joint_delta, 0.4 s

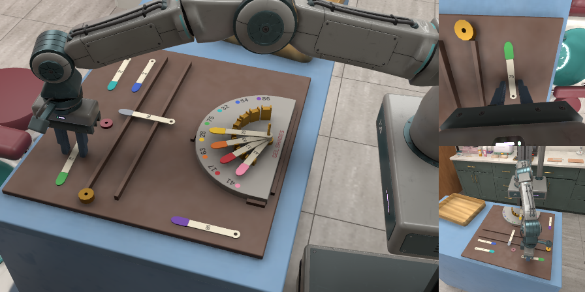R joints -4 71 11 39 -11 70 -77, 776 92 905, 3 -1 -100, 100 -3 4, 26. Torso joints 564. Camera 401 770 1657, 9 -69 -71, -99 -14 2

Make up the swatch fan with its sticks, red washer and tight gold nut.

R500501500499500500500474
